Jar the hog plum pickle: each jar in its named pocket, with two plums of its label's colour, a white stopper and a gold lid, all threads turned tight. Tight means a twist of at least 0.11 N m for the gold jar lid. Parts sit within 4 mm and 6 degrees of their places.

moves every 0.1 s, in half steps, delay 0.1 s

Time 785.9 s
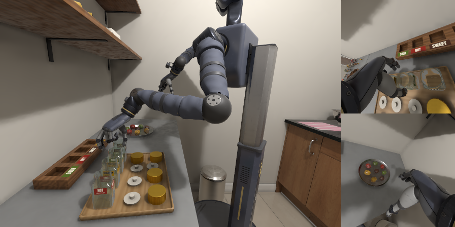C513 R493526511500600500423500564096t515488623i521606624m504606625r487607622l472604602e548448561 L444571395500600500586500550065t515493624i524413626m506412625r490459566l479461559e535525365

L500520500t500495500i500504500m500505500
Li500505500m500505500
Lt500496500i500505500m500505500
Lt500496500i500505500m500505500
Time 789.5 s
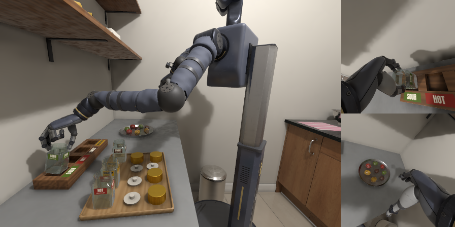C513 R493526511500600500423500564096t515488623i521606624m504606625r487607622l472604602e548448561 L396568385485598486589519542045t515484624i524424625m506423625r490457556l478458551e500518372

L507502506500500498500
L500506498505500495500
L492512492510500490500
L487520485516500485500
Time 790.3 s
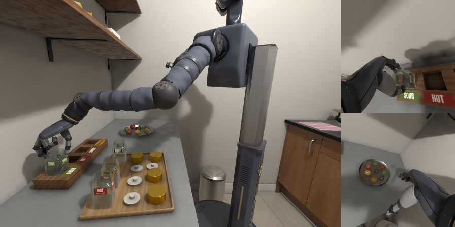C513 R493526511500600500423500564096t515488623i521606624m504606625r487607622l472604602e548448561 L393574381499600499590501544045t515484624i524424625m506423625r490457556l478458551e494516375

hold
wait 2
L500504500t503475495i498512498m500512497
Lt501491499i499504499m500504499
Lt500501500i500499500m500499500
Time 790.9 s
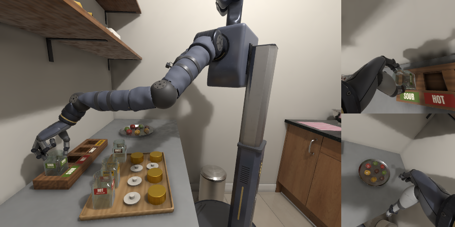C513 R493526511500600500423500564096t515488623i521606624m504606625r487607622l472604602e548448561 L393574381500600500590500544046t515484624i524424625m506423625r490457556l478458551e494516375

L500502500t500502500i500498500m500498500
Lt500503500i500497500m500497500
L500496500t500504500i500496500m500496500
L502472498t500510500i500490500m500490500r500500503l500502504e501484484
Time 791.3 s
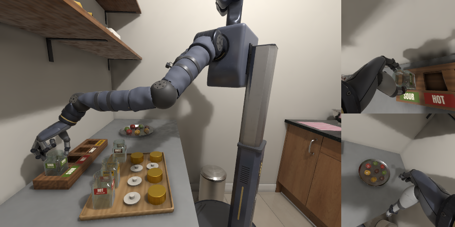C513 R493526511500600500423500564096t515488623i521606624m504606625r487607622l472604602e548448561 L393574381500600500590500544053t515488624i524420625m506420625r490457556l478458551e494516375

L510446494500498500500t500507500m500492500r500501504l500501503
L537442481500492500500i500494500r500502507l501502506
L566454467500486500500r500501504l501501503
L583468457500484498500t500499500m501500500r500500504l500500502
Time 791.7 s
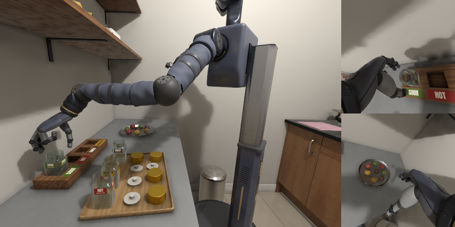C513 R493526511500600500423500564096t515488623i521606624m504606625r487607622l472604602e548448561 L398565379499600500588500547068t515495624i524412625m506412625r490459561l478460555e497512369

L590480454500484498500r500500502l500500502
L592488454500482500500r500500502
L592492452500482500500r500500502
L592498452498482498500r500500502l500500502
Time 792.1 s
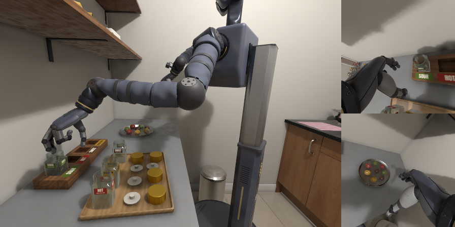C513 R493526511500600500423500564096t515488623i521606624m504606625r487607622l472604602e548448561 L419560368499600500581500559067t515494624i524412625m507412625r490459565l478461558e518514359

L592504452498482498500r500501501e585508486
L590510454500484500500r500501501e584506490
L585514455500484500500l501500501
L574518461500488498500
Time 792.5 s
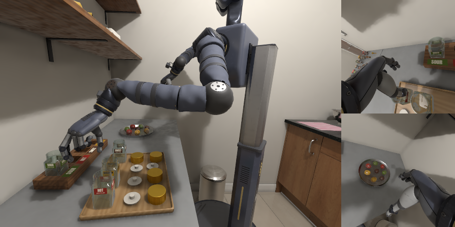C513 R493526511500600500423500564096t515488623i521606624m504606625r487607622l472604602e548448561 L439562357499600500573501569067t515494624i524412625m507412625r490460566l478461559e537516358

L560522468500492498500
L542528478
L525530487500498500500
L513520495
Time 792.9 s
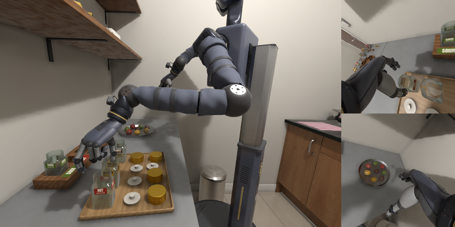C513 R493526511500600500423500564096t515488623i521606624m504606625r487607622l472604602e548448561 L448567352500600500570500571067t515494624i524412625m507412625r490460566l479461560e547518359

hold
hold
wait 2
L500506500
L500512500
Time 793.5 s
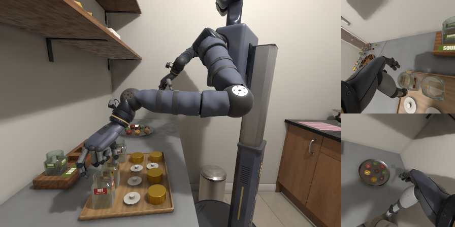C513 R493526511500600500423500564096t515488623i521606624m504606625r487607622l472604602e548448561 L449568352500600500570500571067t515494624i524412625m507412625r490460566l479461560e547518359

L500510500
hold
hold
hold
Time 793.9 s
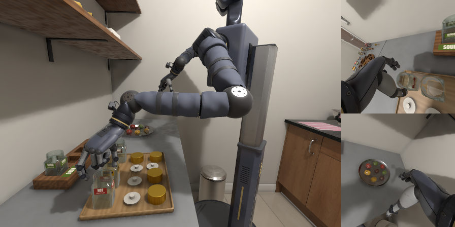C513 R493526511500600500423500564096t515488623i521606624m504606625r487607622l472604602e548448561 L449570352500600500570500571067t515494624i524412625m507412625r490460566l479461560e547519360

L500518500498500500500t500495500i500505500m500505500e498500500
L500534500
L500530500t500495500m500505500
L500518502t500496500i500505500m500505500
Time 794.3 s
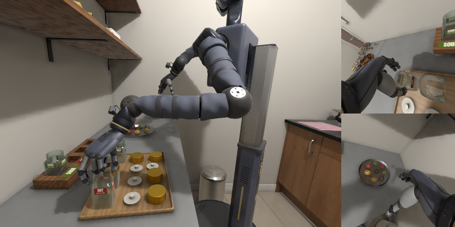C513 R493526511500600500423500564096t515488623i521606624m504606625r487607622l472604602e548448561 L449575352500600499570500571058t515490624i524417625m507417625r490460566l479461560e547520360

Lt500496500i500505500m500505500
L502502500t500496500i500505500m500505500
Lt500496500i500505500m500505500
Lt500501500i500505500m500502500
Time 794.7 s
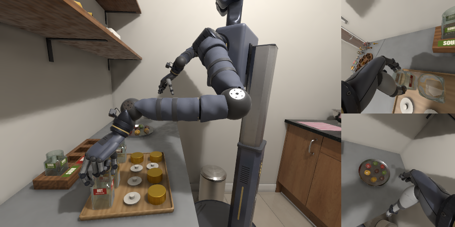C513 R493526511500600500423500564096t515488623i521606624m504606625r487607622l472604602e548448561 L449576352500600499570500571050t515487624i524422626m507422626r490460566l479461560e547520361

Lt499500500i500501500m500501500
Lt500488498i499505499m500505498r500500499l500500499
L500496500t501474495i499509498m499511497r500500497l500500497
L500476500t503466492i498515497m499515495
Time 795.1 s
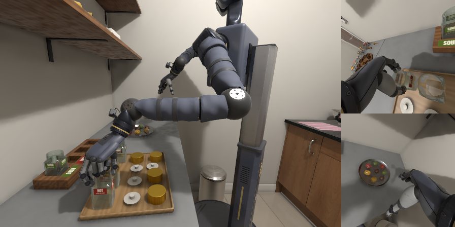C513 R493526511500600500423500564096t515488623i521606624m504606625r487607622l472604602e548448561 L449576352500600499570500572047t515485624i524424625m506423625r490460565l479461559e547520361

L500450500t503469493r500500497
L500424500t503468492i498517497m500517495r500500497l501500498
L500404500500502500500r500500497l501499498e498466473
L500394502500504500500r500500497l501499498e492460470
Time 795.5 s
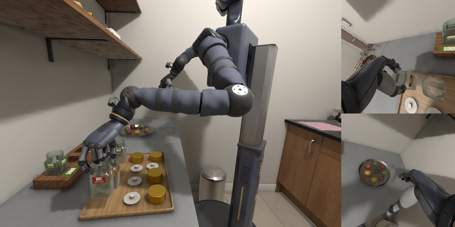C513 R493526511500600500423500564096t515488623i521606624m504606625r487607622l472604602e548448561 L449561352500600500570501571045t515484624i524424625m506424625r490460561l479460556e547515357

L494398507m500516496r500500497l500500498e483482486
L470426534500504498500e452510504
L445460564r500499497l500500498
L433486582500504500500
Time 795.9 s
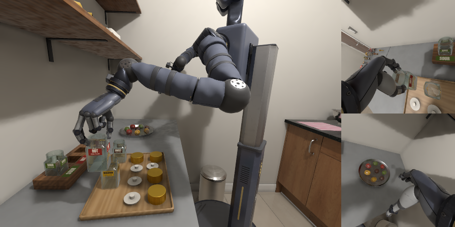C513 R493526511500600500423500564096t515488623i521606624m504606625r487607622l472604602e548448561 L443545359500600500572500569045t515484624i524424625m506424625r490460559l479460554e537515356

L432502586
L436510588497504503500r499499499l500499498e417496513
L440514589495504505500e419492515
L440518587494504507500e420494521
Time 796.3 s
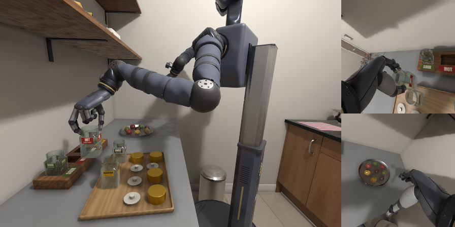C513 R493526511500600500423500564096t515488623i521606624m504606625r487607622l472604602e548448561 L429547378498600497574503567045t515484624i524424625m506424625r490459557l478459551e519514359

L437522584492502508500r500498499l500499499e420498530
L431524581492502510500e420500538
L426528576492504510500
L424532567492504508500
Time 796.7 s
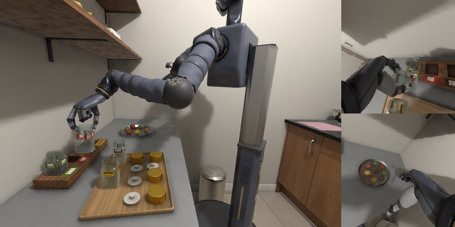C513 R493526511500600500423500564096t515488623i521606624m504606625r487607622l472604602e548448561 L414552395492599491575512565045t515484624i524424625m506424625r490457556l478458551e502514367

L422536559492504508500
L429538546492504508500
L439540534494502507500
L459540520497502503500
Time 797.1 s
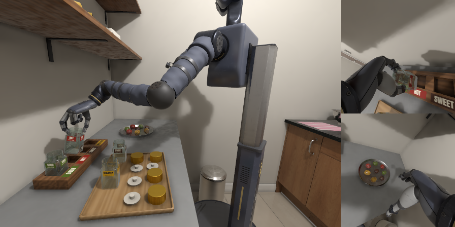C513 R493526511500600500423500564096t515488623i521606624m504606625r487607622l472604602e548448561 L399558404487598485575520563045t515484624i524424625m506424625r490457556l478458551e492517378

L476538509
L491524504
L500510502
hold
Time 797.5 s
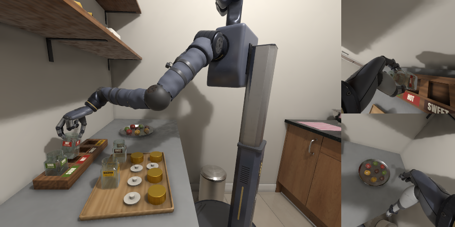C513 R493526511500600500423500564096t515488623i521606624m504606625r487607622l472604602e548448561 L394565406486598485575521562045t515484624i524424625m506424625r490457556l478458551e489520385

hold
L504508501502504500500
L505518503502506498500t501468491
L507514506500506498500
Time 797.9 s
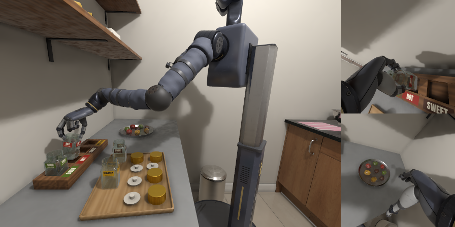C513 R493526511500600500423500564096t515488623i521606624m504606625r487607622l472604602e548448561 L395567406486598486577520561045t515484624i524424625m506424625r490457556l478458551e490520384

L507506508
L508502508500500500500
L507502508502500498500
L500506500506500493500
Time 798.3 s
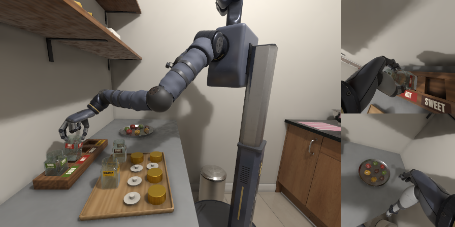C513 R493526511500600500423500564096t515488623i521606624m504606625r487607622l472604602e548448561 L396568408486598486578520560045t515484624i524424625m506423625r490457556l478458551e491521384

L493512492510500490500
L489520485516500485500
L483524482518500481500
L485524484516500485500
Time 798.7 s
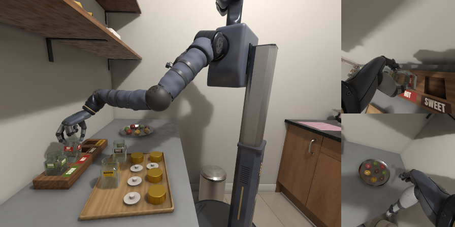C513 R493526511500600500423500564096t515488623i521606624m504606625r487607622l472604602e548448561 L394571405495600495578507562045t515484624i524424625m506423625r490457556l478458551e488520386

L488520489512500490500
L493512492508500493500
hold
hold
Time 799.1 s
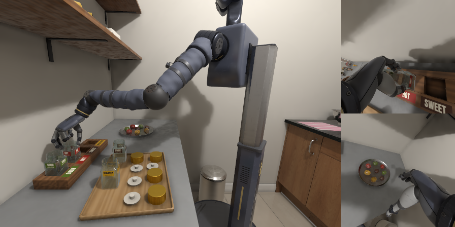C513 R493526511500600500423500564096t515488623i521606624m504606625r487607622l472604602e548448561 L392574404500600501579499562045t514484624i524424625m506423625r490457556l478458551e487519387

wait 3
L500502500t501484498i499508499m500509498
Lt501500500i500501500m500501500
Lt500501500i500498500m500499500
Lt500502500i500497500m500497500
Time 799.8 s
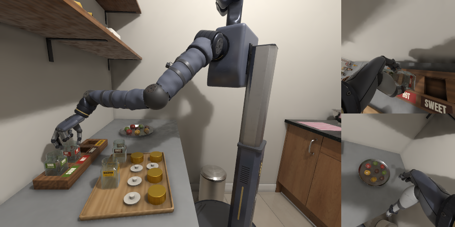C513 R493526511500600500423500564096t515488623i521606624m504606625r487607622l472604602e548448561 L392574403500600501579499562048t515487624i524424626m506423625r490457556l478458551e487519387

L500500500t500502500i500496500m500496500
L500492500t500507500i500493500m500492500r500501502l500501501e498492491
L502470500t500509500i500491500m500491500r500500504l501502505
L510448502t500506500r500501503l500502504
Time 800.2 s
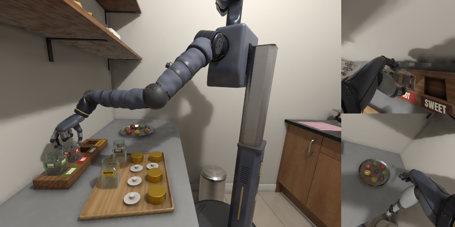C513 R493526511500600500423500564096t515488623i521606624m504606625r487607622l472604602e548448561 L392572403500600501579499562062t515493624i524416626m506415626r490458558l478459552e486518385

L537444510t500502500r500502506l501502504
L566450516498500500500r500502505l500501504
L588466521r500500504
L595478525r500500502l500499503
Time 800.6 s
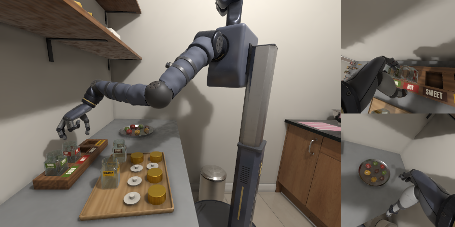C513 R493526511500600500423500564096t515488623i521606624m504606625r487607622l472604602e548448561 L405561406500600500579500562068t515495624i524412626m506412626r490459564l478461557e492517377

L599490526500500500500r500500502l501500502
L599498526
L597506525e549508474
L593514524
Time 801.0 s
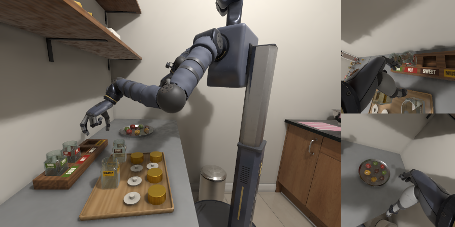C513 R493526511500600500423500564096t515488623i521606624m504606625r487607622l472604602e548448561 L423560411499600500579501562067t515495624i524412626m506412626r490459565l479461559e501518372

L582520520
L566526516
L545530512
L525532507
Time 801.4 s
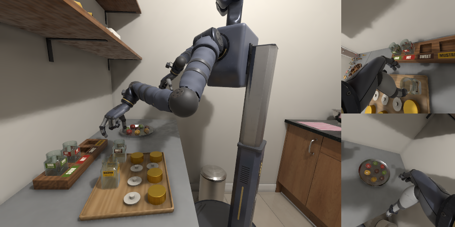C513 R493526511500600500423500564096t515488623i521606624m504606625r487607622l472604602e548448561 L440566415499600500579500562067t515495624i524412626m506412626r490459566l479461559e512522368

L511520505
hold
hold
hold
L500506498
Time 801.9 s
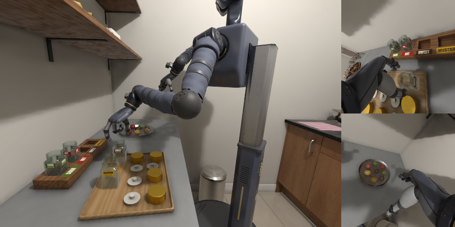C513 R493526511500600500423500564096t515488623i521606624m504606625r487607622l472604602e548448561 L441568416500600500579500562067t515495624i524412626m506412626r490459566l479461559e513523369

L500512498
hold
L500504500500502500500
hold
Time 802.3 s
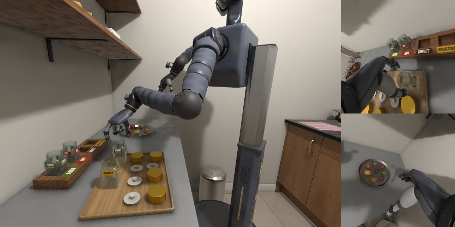C513 R493526511500600500423500564096t515488623i521606624m504606625r487607622l472604602e548448561 L441570416500600500579500561067t515495624i524412626m506412626r490459566l479461559e514523369

hold
L500516500t500496500i500504500m500504500
L500532502t500495500i500505500m500505500
L502530502
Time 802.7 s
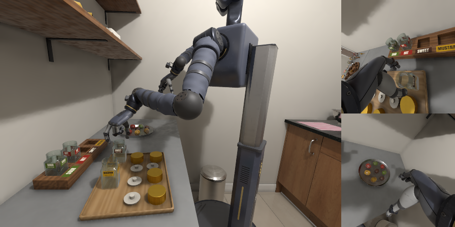C513 R493526511500600500423500564096t515488623i521606624m504606625r487607622l472604602e548448561 L441573416500600500579500561062t515492624i524415626m506415626r490459566l479461559e514524369

L500518500t500495500i500505500m500505500e498502502
L502510500t500496500i500505500m500505500e496498499
Lt500496500i500505500m500505500
Lt500496500i500505500m501505500
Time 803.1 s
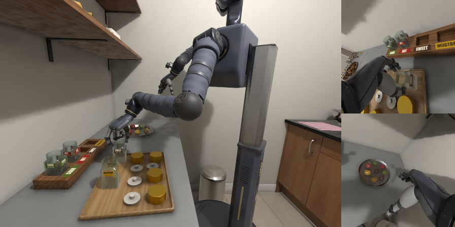C513 R493526511500600500423500564096t515488623i521606624m504606625r487607622l472604602e548448561 L441576416500600500579500561051t515487624i524421626m506421626r490459566l479461559e514524369

Lt500496500i500505500m501505500
Lt500501500i500506500m500501500
Lt501489499i499505499m500505498r500500499l500500499
L500496500t502476496i498509498m499510497r500500497l500500498
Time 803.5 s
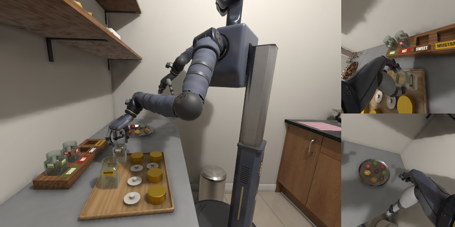C513 R493526511500600500423500564096t515488623i521606624m504606625r487607622l472604602e548448561 L441576416500600500579500561049t515488624i524425626m506423625r490459566l479461559e514524369

L498478500t503465492i498513497m499514496l501500497
L489458502t503468492i498514497r500500497
L465448509t502467492i499517497m500516496r500500497l501499497
L439446515500504500500
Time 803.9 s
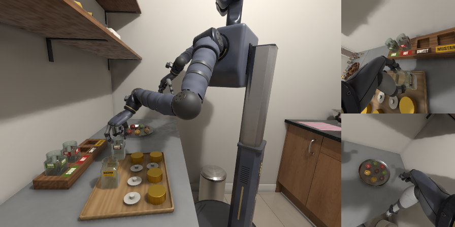C513 R493526511500600500423500564096t515488623i521606624m504606625r487607622l472604602e548448561 L438569417500600500579500561045t515484624i524424625m505424625r490459562l479461556e511523370

L422454522500506500500r500500497l500500498
L411464526498506500500m500516495r500500497l500500498
L408474527495506505500e431488544
L406478527492506510500
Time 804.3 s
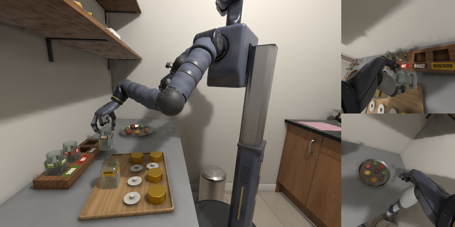C513 R493526511500600500423500564096t515488623i521606624m504606625r487607622l472604602e548448561 L420561422499600498582502557045t514485624i525425626m506424625r490460559l479460553e496521378

L408486527487506514500r500499498l500499498
L412494528484506515500
L423506526487506514500
L438518521489504512500t503467491r499499499l500499499
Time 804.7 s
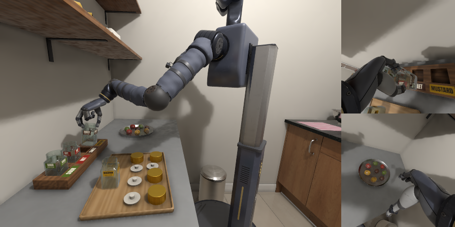C513 R493526511500600500423500564096t515488623i521606624m504606625r487607622l472604602e548448561 L400559427490599489583515553045t514485624i525425626m506424625r491459557l479459552e486520390

L460528514492502508500
L480532508
L495522503
L500506500500500502500
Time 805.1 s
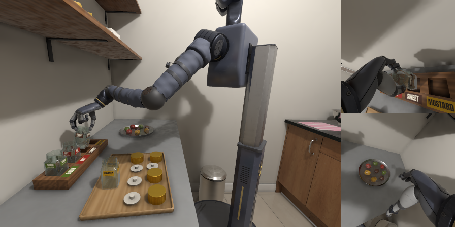C513 R493526511500600500423500564096t515488623i521606624m504606625r487607622l472604602e548448561 L394565429486598485583519552045t514484624i525425626m506424625r490458556l478459551e484522396

L502500500
hold
hold
hold
L502510500502502502500
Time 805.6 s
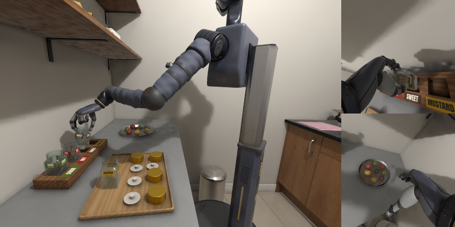C513 R493526511500600500423500564096t515488623i521606624m504606625r487607622l472604602e548448561 L394565429486598485583520552045t514484624i525425626m506424625r490458556l478459551e484522396

L504518501503502503500
L507514504
L507504506
L508502508t504468491i497517496r500499499
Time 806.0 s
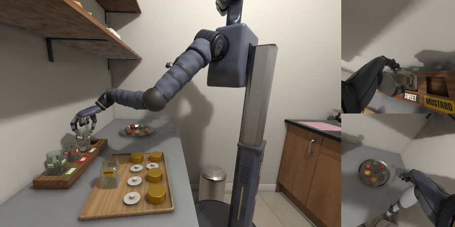C513 R493526511500600500423500564096t515488623i521606624m504606625r487607622l472604602e548448561 L395568429485598487583520552045t514484624i525425626m506424625r490458556l478459551e486523396

L507504508502500498500
L500508500505500495500
L493512492510500490500
L487518485516500485500
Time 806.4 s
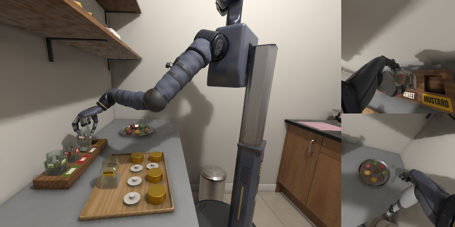C513 R493526511500600500423500564096t515488623i521606624m504606625r487607622l472604602e548448561 L396568430486598488583519552045t516484624i524424626m505424625r490457556l478459551e486523396

L482522480518500481500
L483524482516500485500
L488520487512500490500
L493510492
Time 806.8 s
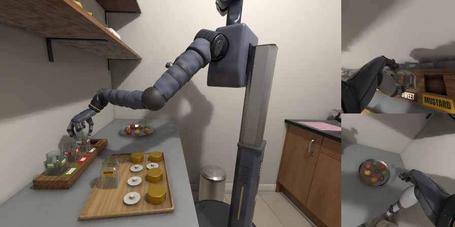C513 R493526511500600500423500564096t515488623i521606624m504606625r487607622l472604602e548448561 L392574426497600500585502553045t516484624i524424626m505424625r490457556l478459551e484522396

hold
hold
hold
L500502500500500498500t501475495i498513497m501512497
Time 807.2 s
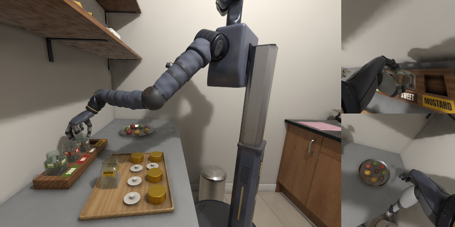C513 R493526511500600500423500564096t515488623i521606624m504606625r487607622l472604602e548448561 L392574426498600502585501553045t516484624i524424626m505424625r490457556l478459551e484522397

Lt500492499i499505499m500504499
Lt500501500i500499500m500499500
Lt500502500i500498500m500498500
L500500500t500503500i500497500m500497500
